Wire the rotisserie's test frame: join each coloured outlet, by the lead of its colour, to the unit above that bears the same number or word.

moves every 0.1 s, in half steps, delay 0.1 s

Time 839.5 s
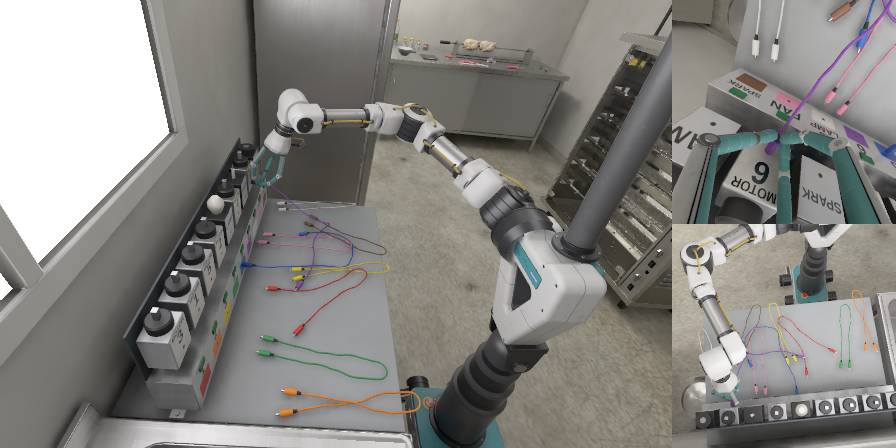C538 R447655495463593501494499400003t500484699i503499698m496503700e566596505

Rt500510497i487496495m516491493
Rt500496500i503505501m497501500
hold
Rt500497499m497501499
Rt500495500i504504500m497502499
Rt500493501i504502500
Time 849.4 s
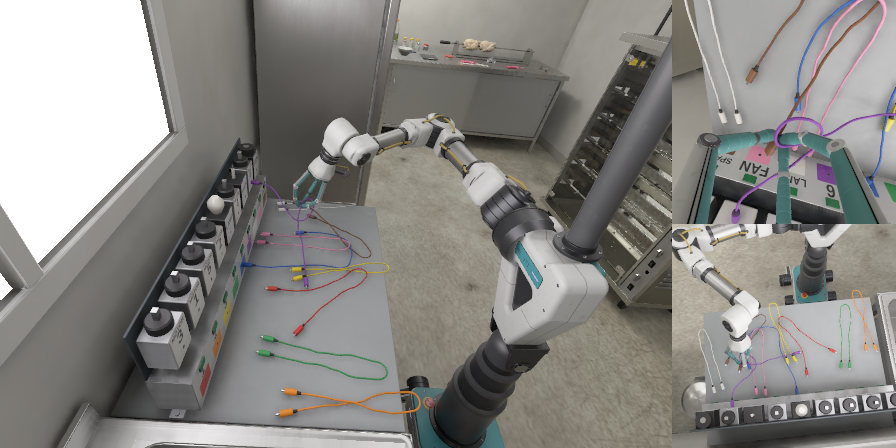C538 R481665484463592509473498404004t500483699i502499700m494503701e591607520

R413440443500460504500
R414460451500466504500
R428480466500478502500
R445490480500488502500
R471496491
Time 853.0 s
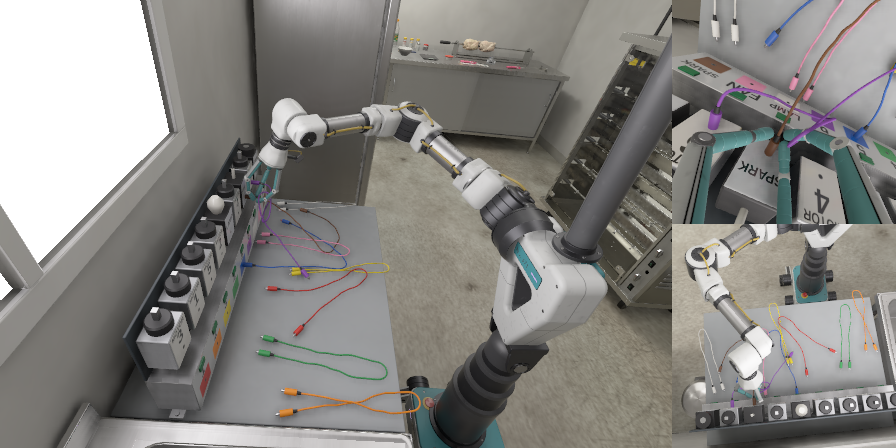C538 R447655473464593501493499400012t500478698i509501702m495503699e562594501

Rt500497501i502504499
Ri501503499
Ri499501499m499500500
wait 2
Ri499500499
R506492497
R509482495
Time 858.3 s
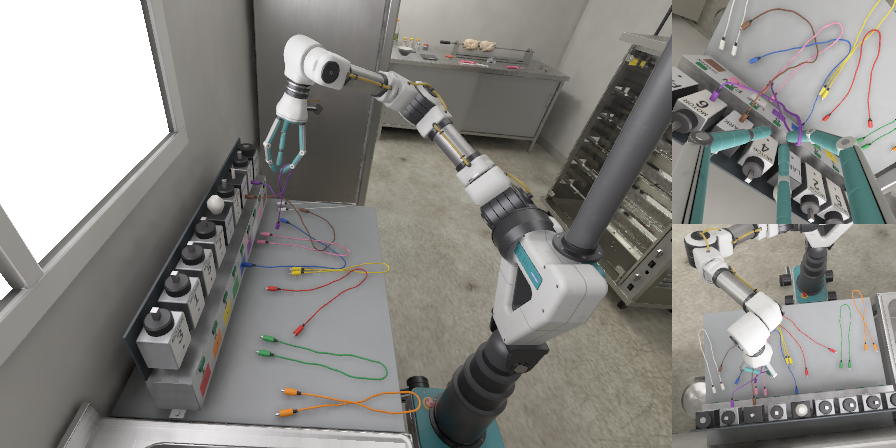C538 R468619458480598495516498401019t500474699i509505699m491505700e564577494

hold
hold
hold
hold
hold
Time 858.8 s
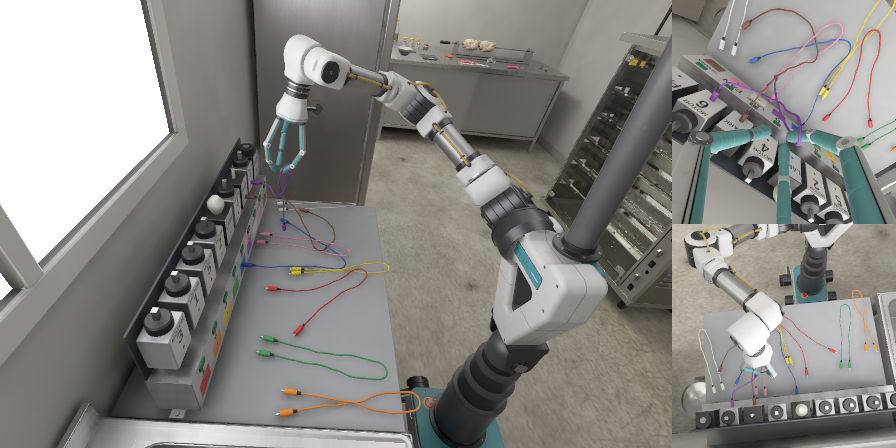C538 R468619458480598495516498401019t500474699i509505699m491505700e564577494

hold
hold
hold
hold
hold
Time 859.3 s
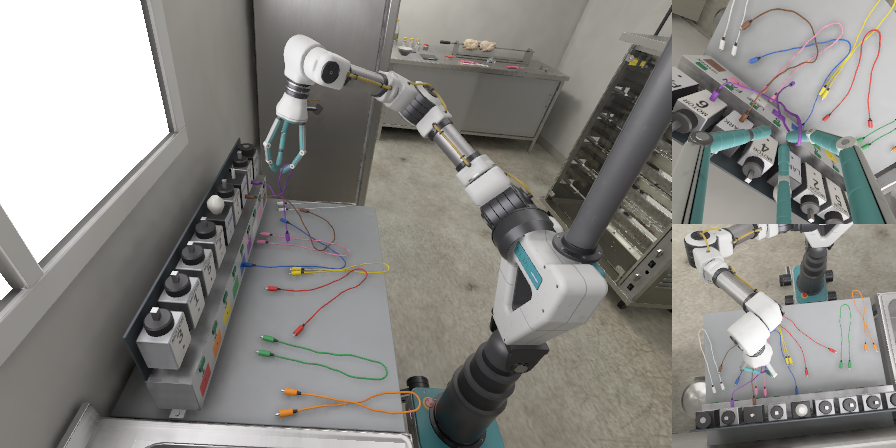C538 R468619458480598495516498401019t500474699i509505699m491505700e564577494

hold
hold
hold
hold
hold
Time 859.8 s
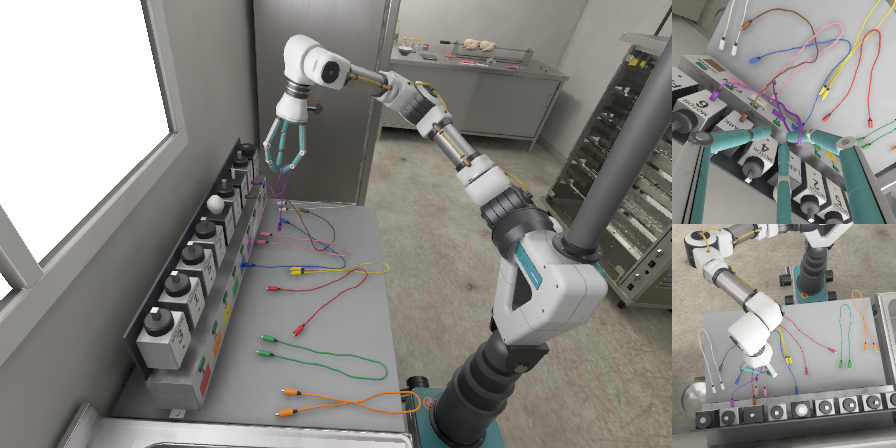C538 R468619458480598495516498401019t500474699i509505699m491505700e564577494

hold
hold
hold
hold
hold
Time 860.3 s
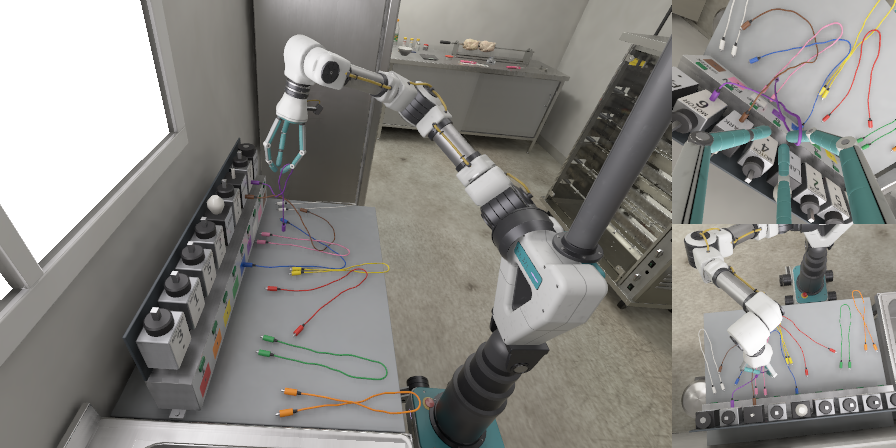C538 R468619458480598495516498401019t500474699i509505699m491505700e564577494

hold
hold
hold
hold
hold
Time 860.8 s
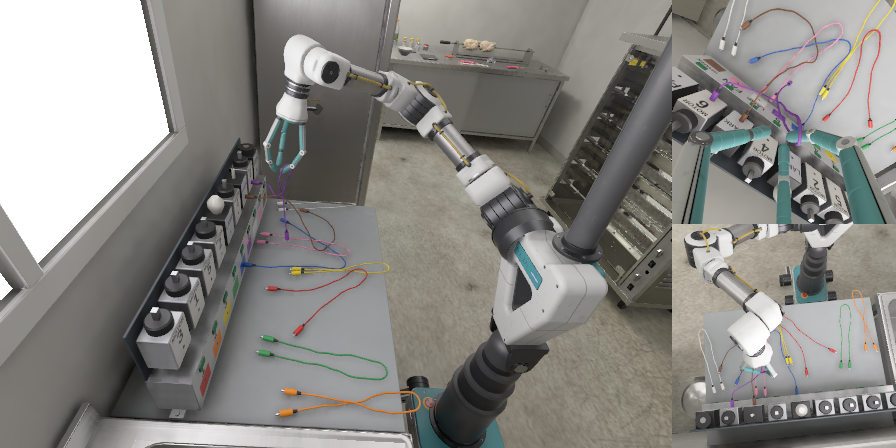C538 R468619458480598495516498401019t500474699i509505699m491505700e564577494

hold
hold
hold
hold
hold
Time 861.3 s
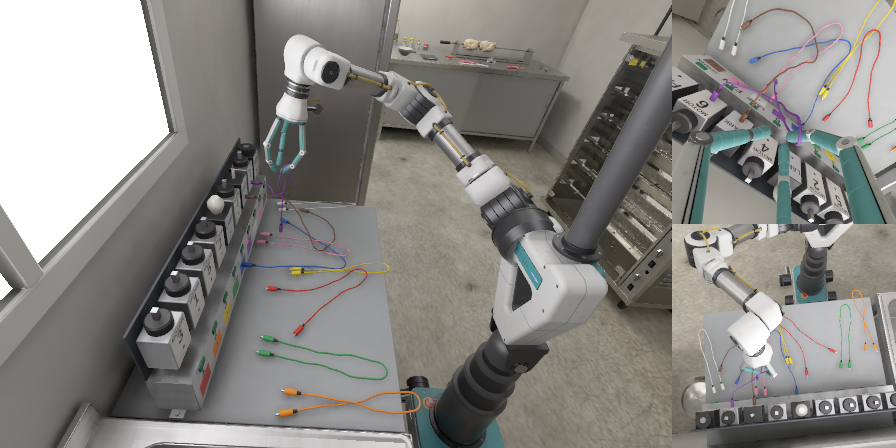C538 R468619458480598495516498401019t500474699i509505699m491505700e564577494

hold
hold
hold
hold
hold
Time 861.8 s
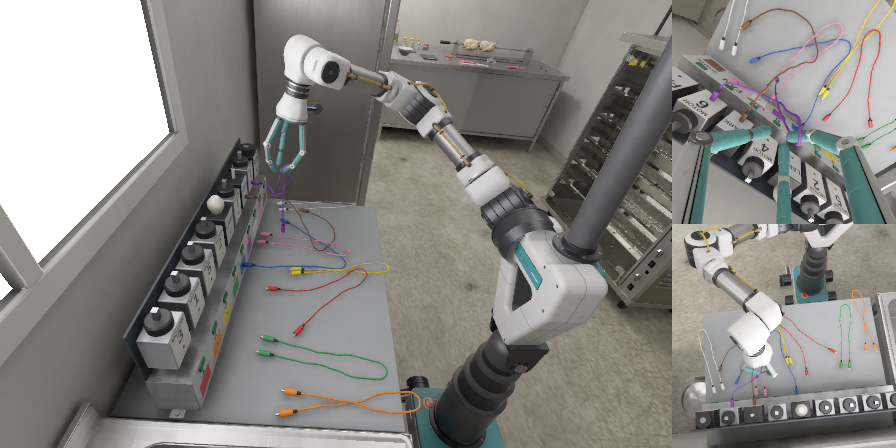C538 R468619458480598495516498401019t500474699i509505699m491505700e564577494

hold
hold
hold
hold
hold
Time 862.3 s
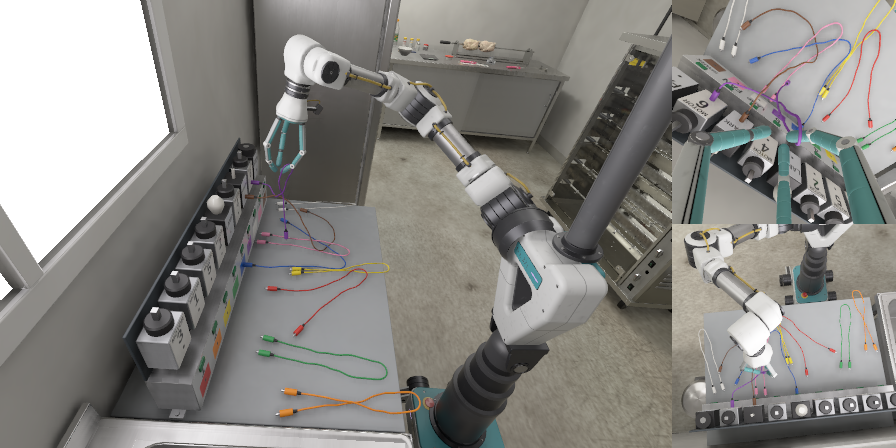C538 R468619458480598495516498401019t500474699i509505699m491505700e564577494

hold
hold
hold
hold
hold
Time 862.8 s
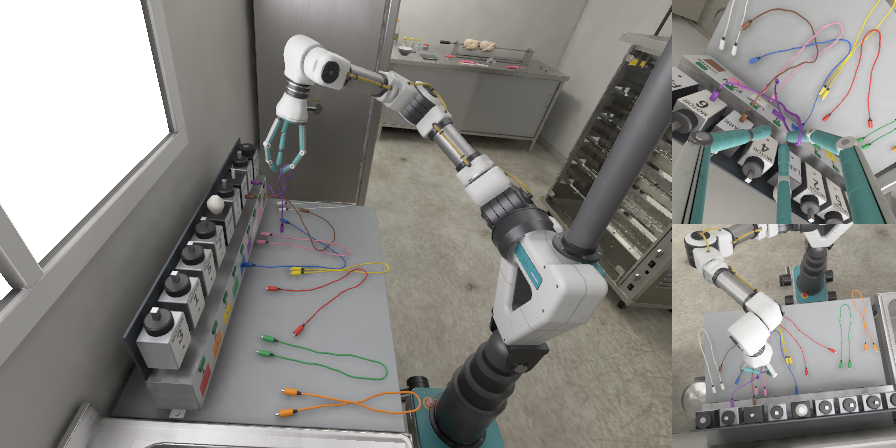C538 R468619458480598495516498401019t500474699i509505699m491505700e564577494

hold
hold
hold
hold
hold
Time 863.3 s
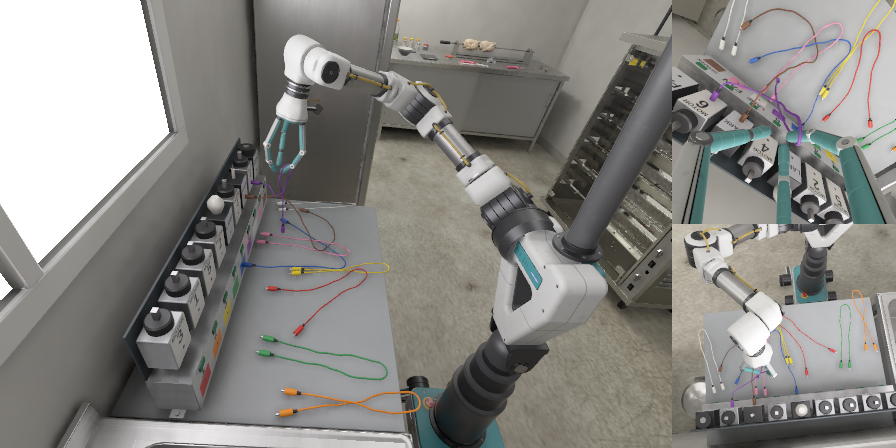C538 R468619458480598495516498401019t500474699i509505699m491505700e564577494

R503506492
R504516485
R505530477
R505542471
R506550465
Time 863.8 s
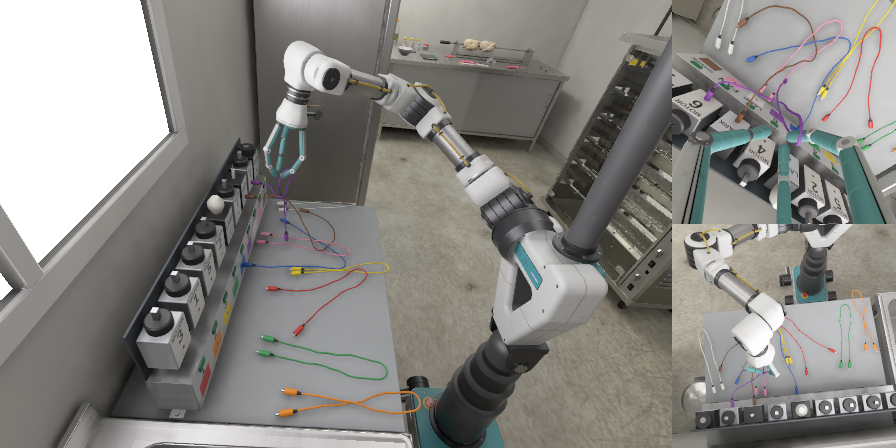C538 R468622456480598495516498401019t500474699i509505699m491505700e564579495

R508554463e497516506
R515554468502500498500
R522552477502500496500
R531552488501500492500
R536552496501500490500
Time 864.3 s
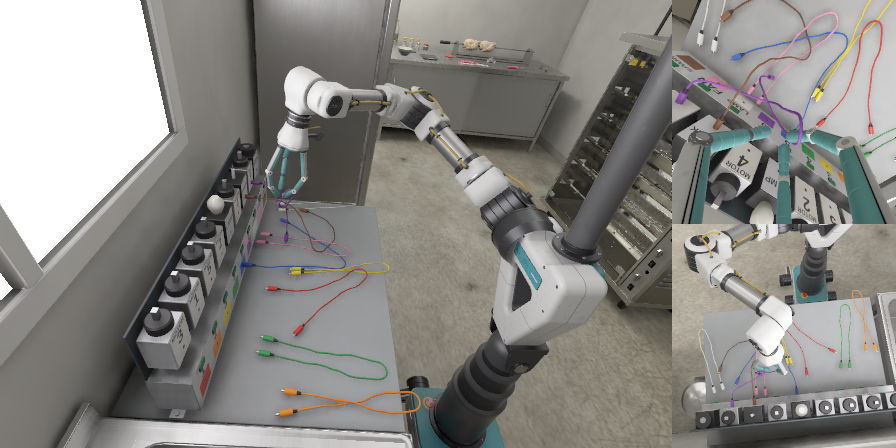C538 R471635450481598496516499401019t500474699i509505699m491505700e563582496

R540550499501500488500
R542550499503498488500
R542550501502500484500e503514510
R542552499504500479500e496512502
R542556501505500471500e483512492
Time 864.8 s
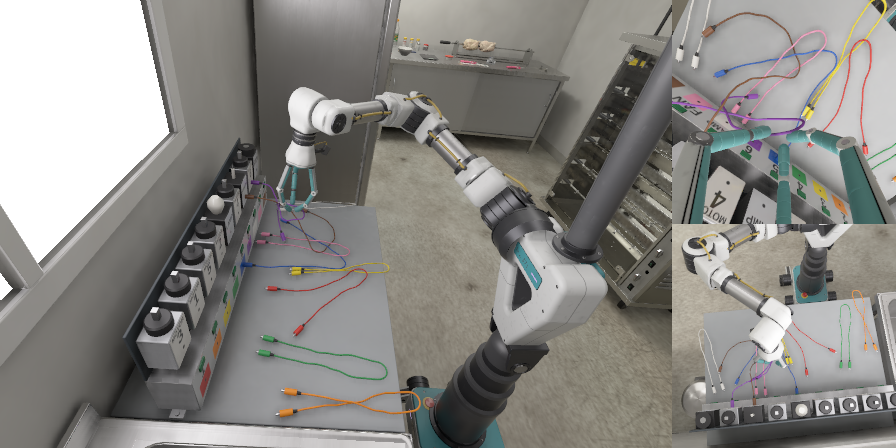C538 R480647451491600497516499401019t500474699i509505699m491505700e565586500

R540558501506498463500e467514480
R538560502505498459500e458512470
R538560502507500457500
R538560502507500455500
R538558502507500457500
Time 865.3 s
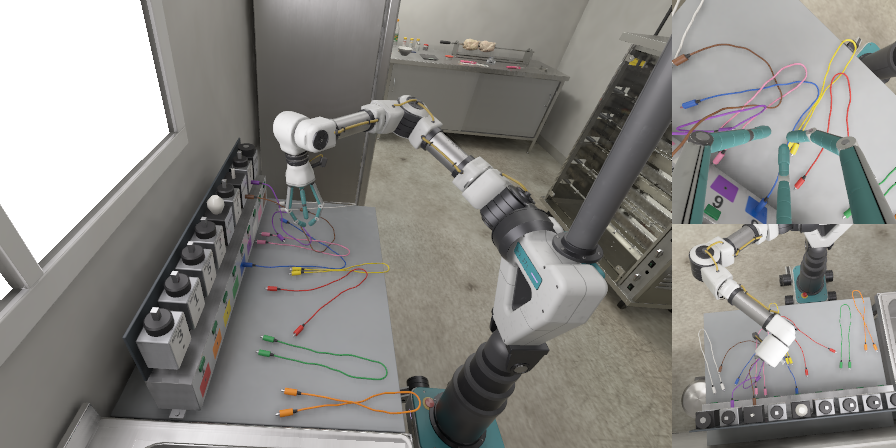C538 R490660452519598502516499401019t500474699i509505699m491505700e558588495

R530548501506500465500
R524534501505500475500
R516518500502500486500
hold
hold
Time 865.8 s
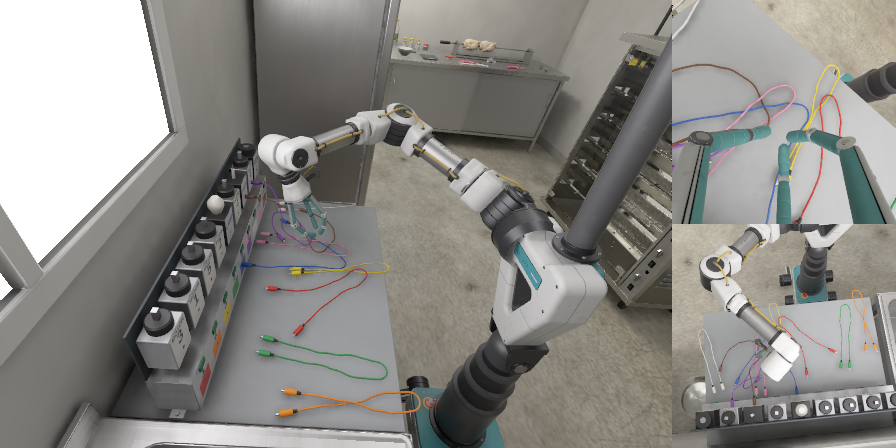C538 R497668453540592505516499401019t500474699i509505699m491505700e551592489

hold
R496500486501500506500
R489506475500502514500
R477512456497502527500
R471518443496504537500e512498513
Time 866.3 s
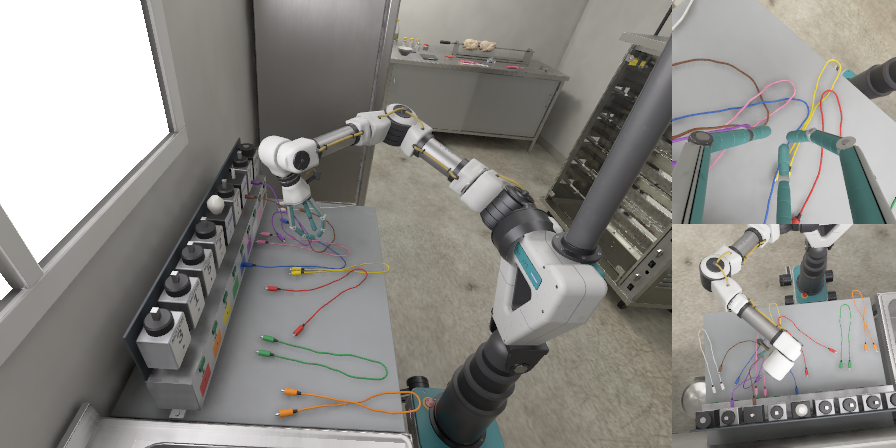C538 R495670450536593505515499401019t500474699i509505699m491505700e551593489

R468522431495506543500e516498516
R467524423495506545500e514500515
R469522419495506545500e512502513
R470520417495506547500
R472522417493506547500
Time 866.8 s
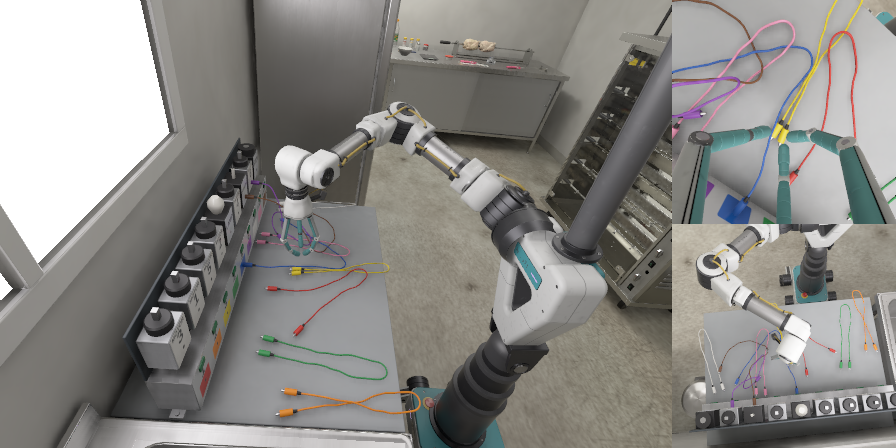C538 R486676435505600501511500401019t500474699i509505699m491505700e553592492

R471524419493506547500
R467526423493504545500
R466526427495504543500
R473524439494504535500e487520493
R481516454495502527500
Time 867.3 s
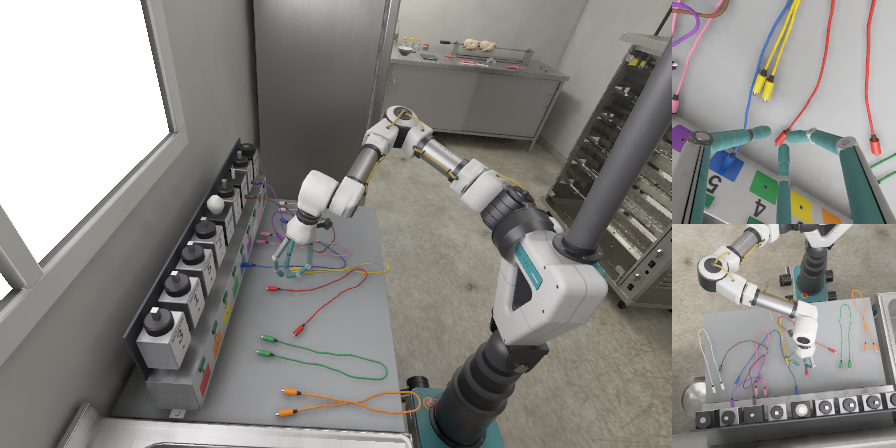C538 R476681418472596498507500400019t500474699i509505699m491505700e552595492

R491508473
R497502488499500508500
hold
hold
hold
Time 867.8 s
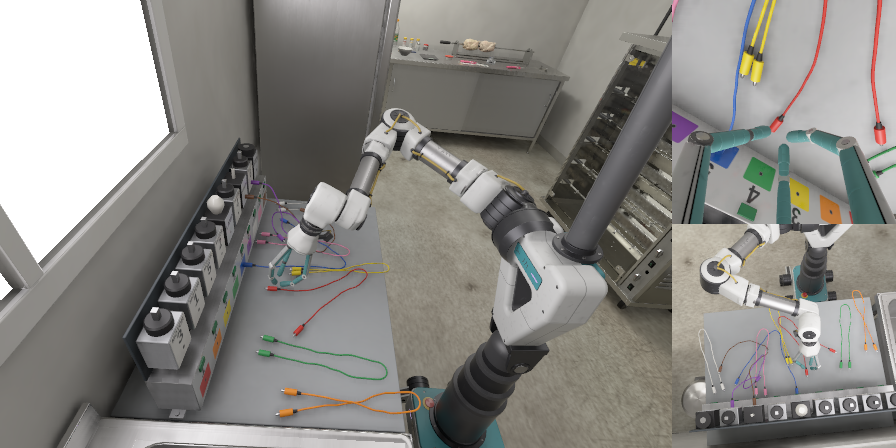C538 R473683414463593496507499400019t500474699i509505699m491505700e551597491

hold
R502498498
hold
R500500500
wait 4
R502520498500506500500
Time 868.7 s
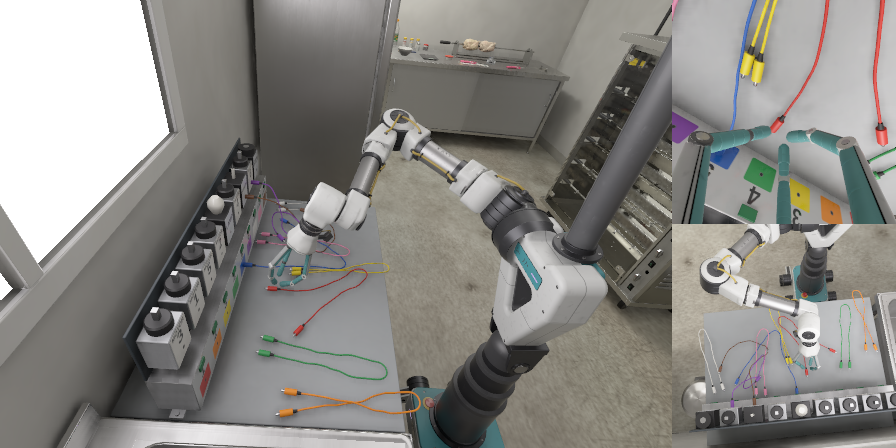C538 R473683414463593496507499400019t500474699i509505699m491505700e551597491

R500540496500510500500
R500554496
R500550496
R502538498500502500500
R502528500
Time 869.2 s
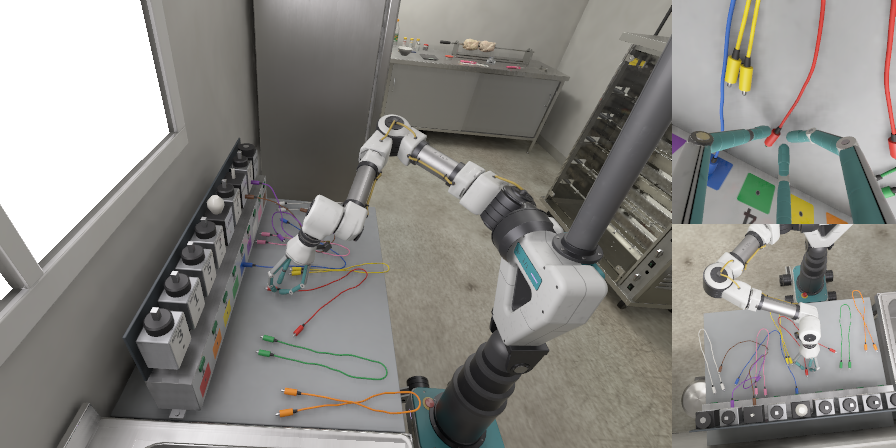C538 R473692414463593498502499400019t500474699i509505699m491505700e548601490

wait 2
Ri504502502
Ri506502502
Ri507502502
Rt500502500i501499501m504498499
Rt500504500i499499501m506497499
R500502500
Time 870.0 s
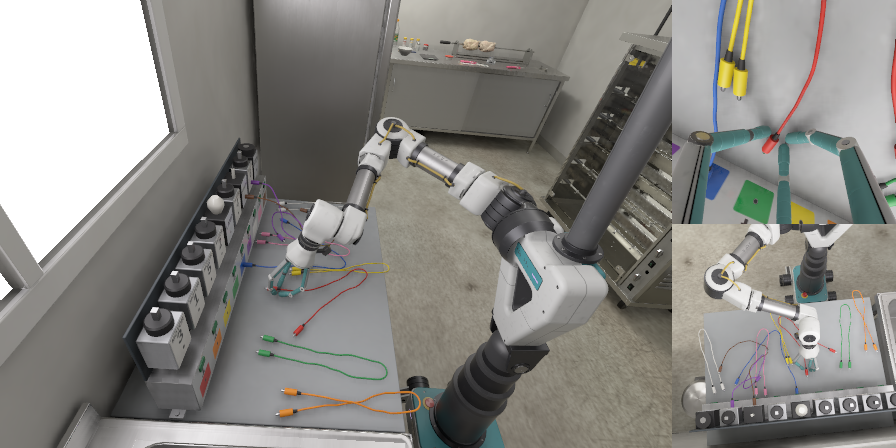C538 R473695414463593498502498400017t500474699i507505698m491505700e548603490

Rt500504500i499498501m504498500
Rt500504500i498498501
Rt500504500
Rt500504500i498498501
Rt500504500
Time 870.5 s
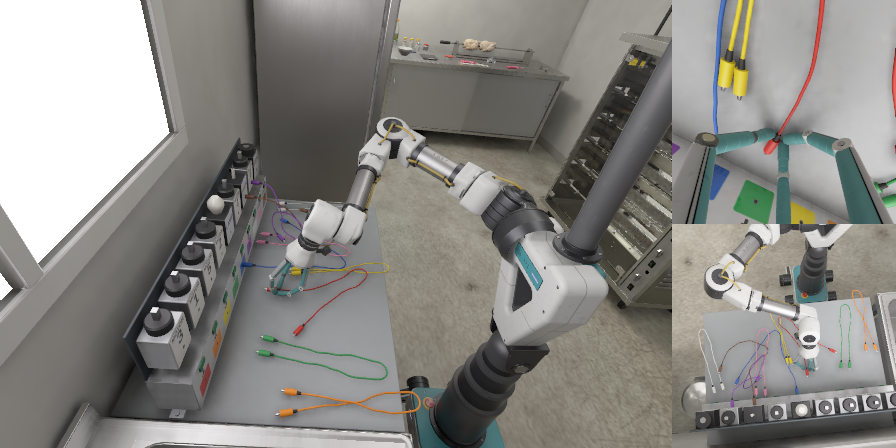C538 R473695414463593498502498400008t500480699i504503699m494502700e548603490

Rt500502499i497498498m507497497
Rt500506498i492495496m513494495
R502500500t500509497i488493494m517491492
R504486500
R508468499t500509498i487495495e509482505
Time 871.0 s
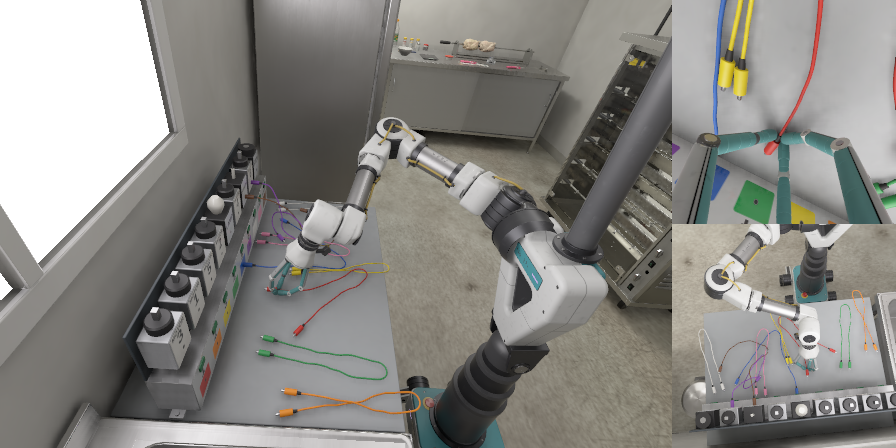C538 R472695414463593498502498400004t500483698i503500698m495503700e548603490

R510436497t500507498i489496496m514492494e515464506
R511410493t500505499i491497497m512493495e519454504
R508390483e514448496
R505384471e506446485
R501392452e495448470
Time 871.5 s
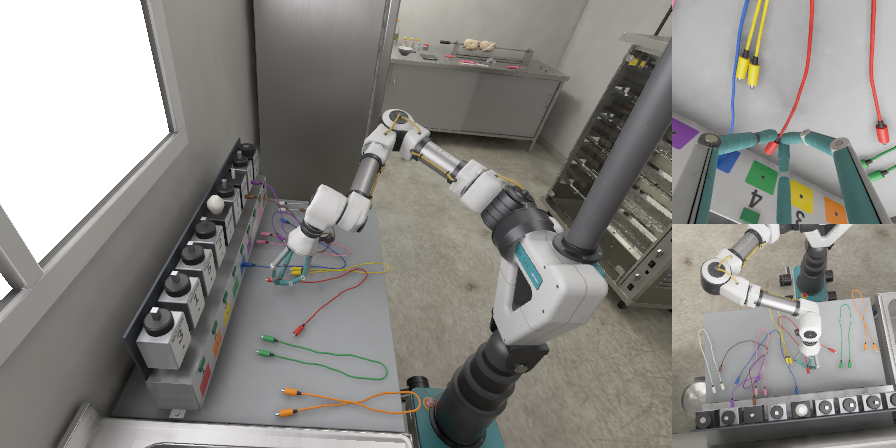C538 R474681413462593498502498400004t500484699i503500698m496503700e550596490

R498408432e483450454
R493438406500502502500e464460430
R493464386e452472413
R492486372e445486402
R491494366e446492395
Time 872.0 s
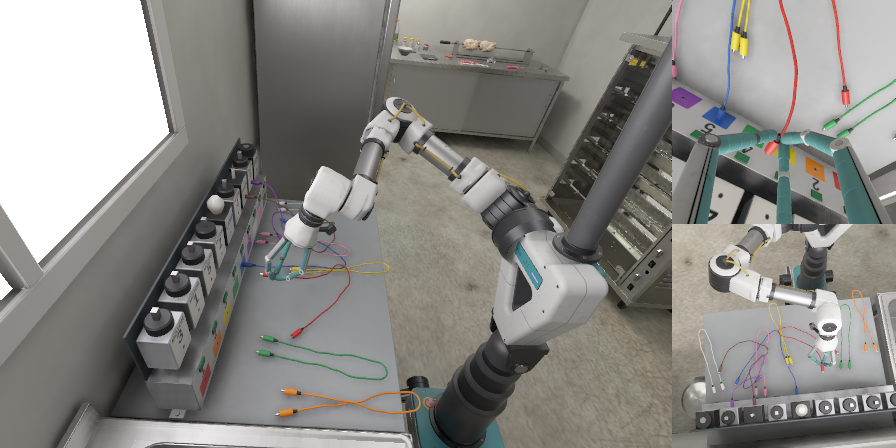C538 R473664398462592498501498400004t500483699i503500698m496503700e545585478

R491498364500500502500e451492391
R493498364
R493498364
R493500366
R492510374498500502500e473510388
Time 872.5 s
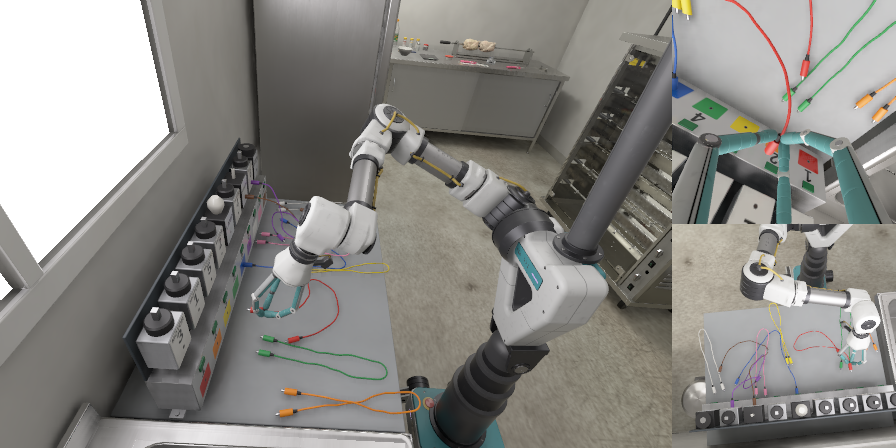C538 R471663368462592499501499400004t500483699i503500698m496503700e535583453

R493522384
R493552406
R494580428500500502500
R486596451
R480594466e483556456
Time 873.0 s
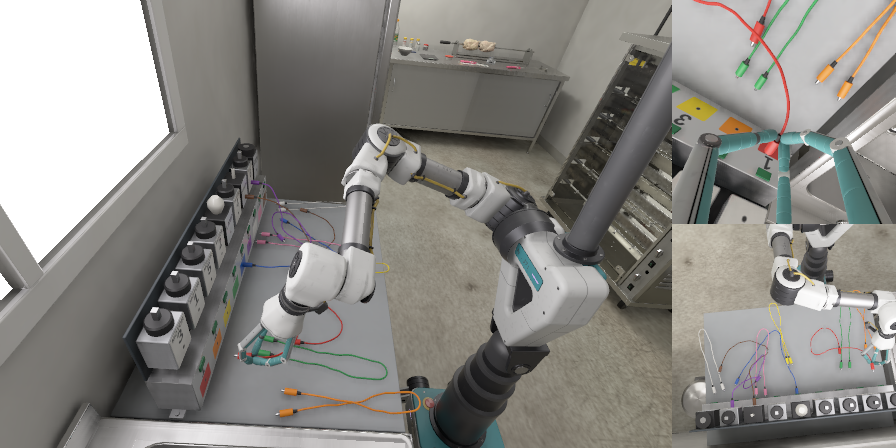C538 R469672345461592499500499400004t500483699i503500698m496503700e529589431

R474570481498500502500e486546467
R475546491
R483520496t500506498
R494508499500500502500
hold
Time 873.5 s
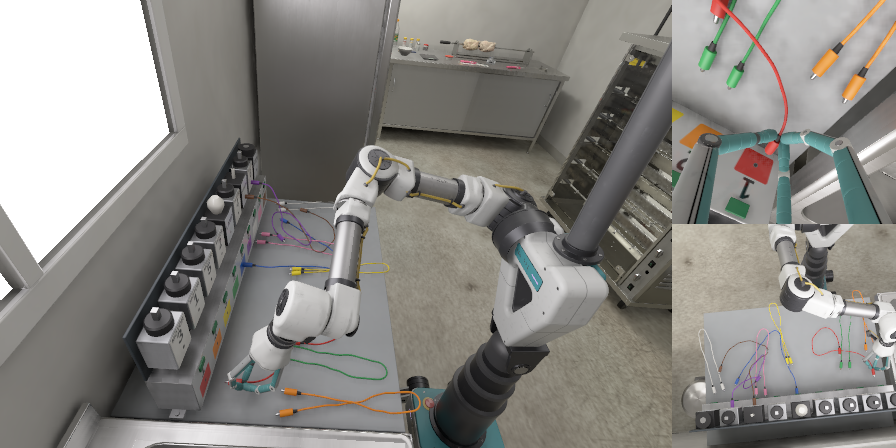C538 R464686340461592498500498400004t500483699i504500698m496503700e527598424

hold
hold
R480496498500508500500t500507498i489496496m513492494
R462494498500512500500m514492494
R454496499500512500500i488496496
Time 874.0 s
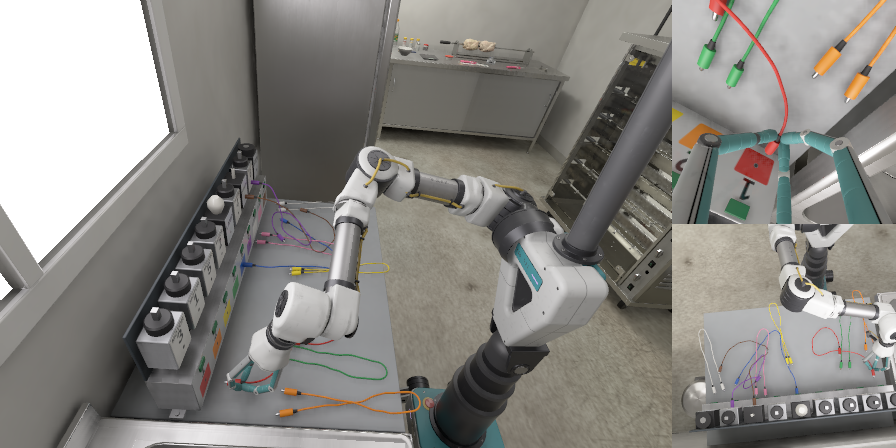C538 R463687341460592499499499400004t500484699i503500698m496503700e527598424

R462498498
R472498499
R480496498m515491493
R484498498
R484498500i488496495
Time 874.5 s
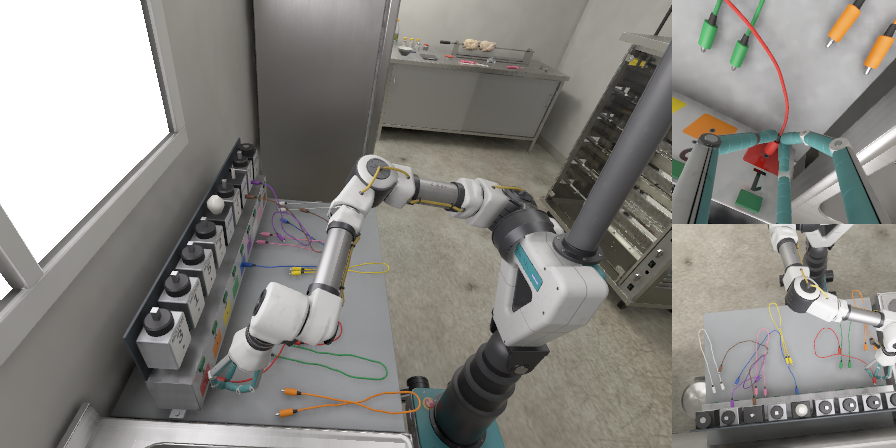C538 R454686341460592501494498400003t500484699i503499699m496503700e527601419

R484498500
R482496500
R478496500t500509497i486495494m516490492
R474496503t500511496i484494493m517490491
R476498503t500512496i482493492m519489491
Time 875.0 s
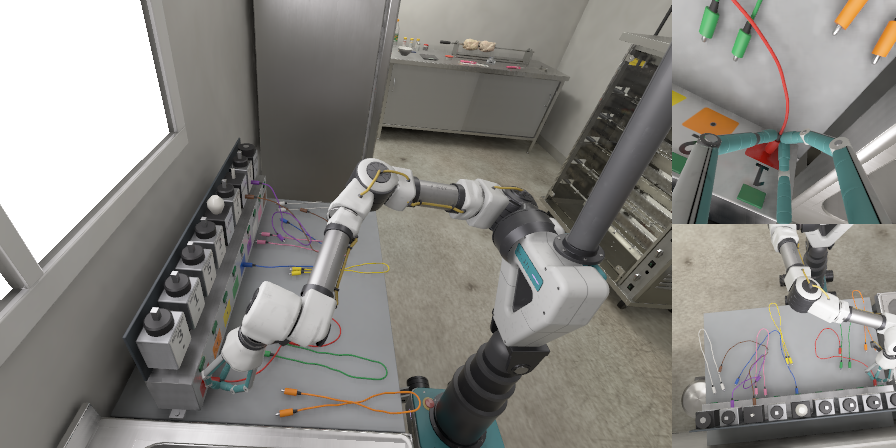C538 R451686341461592501494499400003t500484698i504499699m497502700e527602418

R484496500
R496496498t500510497i485495494m513490493
R508498499t500505499i491499497m507494496e501492506
R510498499i490499497m508493496
Rt500507499i489498496m511492495
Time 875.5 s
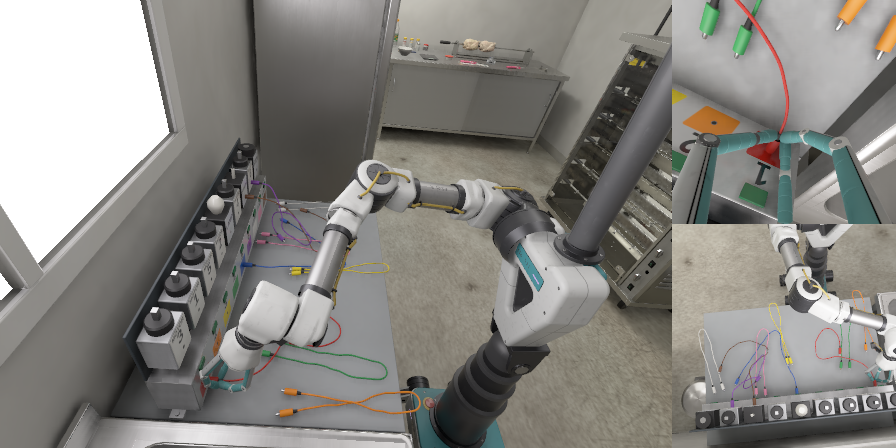C538 R451686341461592501493498400003t500484698i504498698m498503699e527603417

Rt500508498i488497495m513491494
Rt500506499i491498497m510492496
Rt500504499i492499497m509493496
Rt500495499i503505500m496500499
Rt500497498
Rt500497499i504506501m495501500
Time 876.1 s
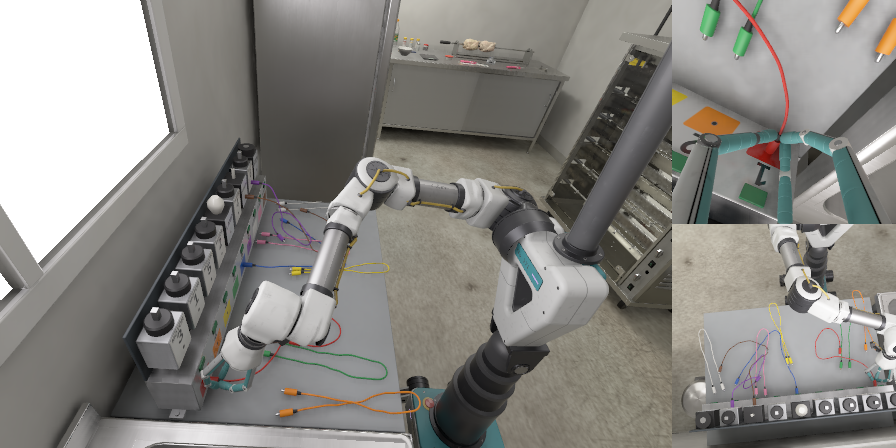C538 R451686341460592501494498400005t500483698i504499698m496504700e527602418

Rt500493501i504504501m497502500
Rt500493502
hold
hold
hold
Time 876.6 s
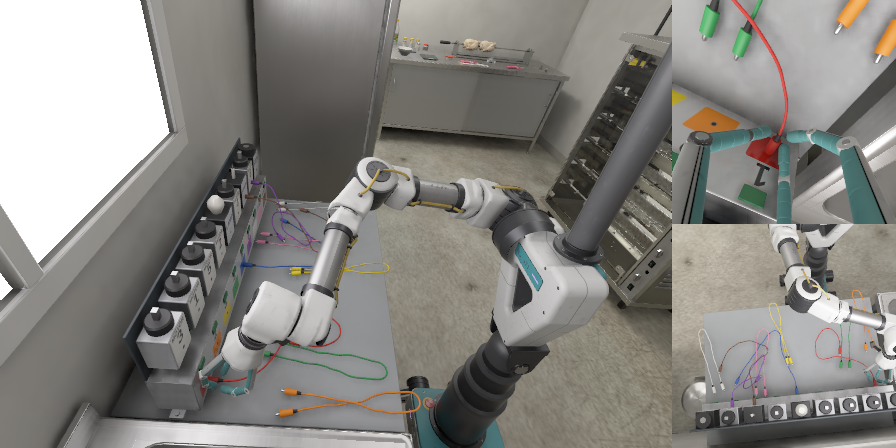C538 R451686341460592501494498400019t500474699i509506699m491506699e527602418

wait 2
R508490497
R516478496
R530462501
R546454511500502500500
R566462529500504498500e508458549
R582478545500506498500
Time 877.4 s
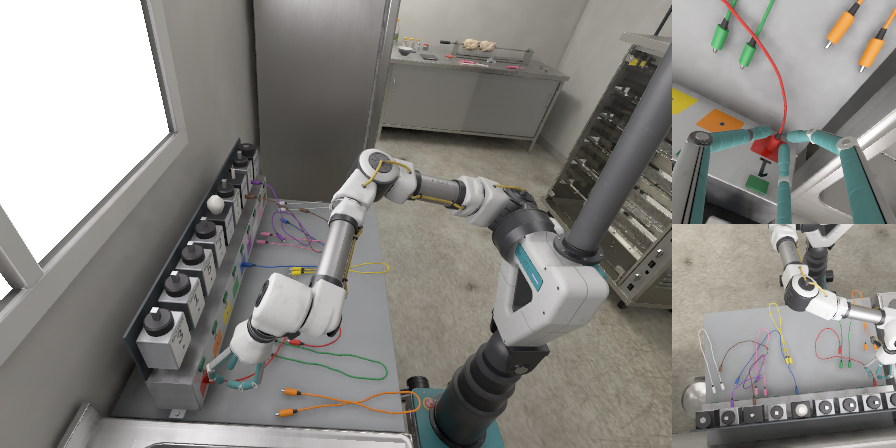C538 R457680342460592501494498400019t500474699i509506699m491506699e527598421

R592492562500508498500
R596500570500508498500
R599506573502510496500
R597508572502510496500e516478573
R594512570502510496500e518480568
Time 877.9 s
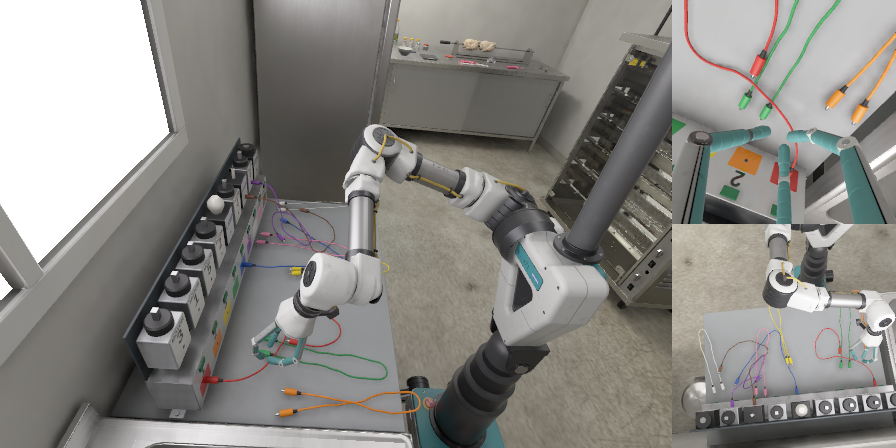C538 R477679356461592503488498401019t500474699i509506699m491506699e529590438

R588514565500508498500
R572514552500506498500
R552510536
R530506519502504498500
R513502507502502498500
